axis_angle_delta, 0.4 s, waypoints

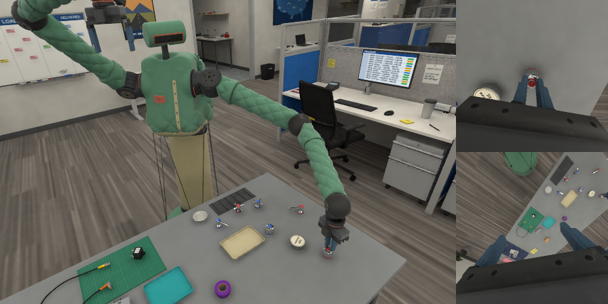R 641 34 804, 0 0 -100, 0 100 0, 110. L 773 793 50, 0 1 -100, 86 50 0, 18. Camera 1520 507 902, -87 -11 -49, -10 99 -6

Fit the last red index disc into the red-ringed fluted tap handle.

right position: 0.1 0.0 0.0; rotation: 0.75 -0.62 0.24 0.1
left position: 0.0 0.0 0.8; rotation: -0.07 -0.53 -0.84 0.5; gripper: 2.2
